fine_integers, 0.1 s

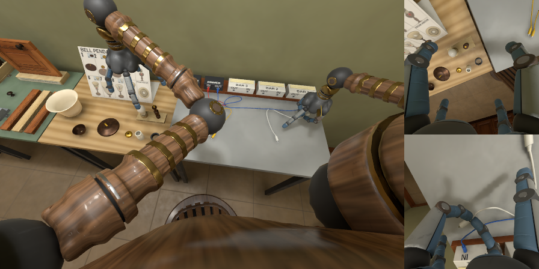R 504 -659 54, 1 -5 -100, 96 27 0, 1, tips 0 -10 162, 130 0 171, 0 11 162, -117 0 176. L 657 165 287, 0 0 -100, 0 -100 0, 195, tips 0 110 179, 110 0 179, 0 -110 179, -110 0 179. Base. Camera 100 -17 799, 47 -8 -88, -18 -98 0
50361,-65915,5381,18777,24692,-467,123,0,-996,16236,12970,-34,17062,-36,1087,16229,-11681,-13,17633,65699,16532,28688,-31397,1,37,19540,0,10978,17883,10974,4,17884,1,-10975,17884,-10984,4,17878,0,0,0

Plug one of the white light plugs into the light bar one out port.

52407,-65390,7722,14944,26609,-720,0,0,-681,16018,12949,-34,17109,-34,585,15923,-11706,-12,17602,65680,16559,28693,-31402,3,35,19540,0,10978,17883,10974,4,17884,1,-10975,17884,-10984,4,17878,-11,9,-3
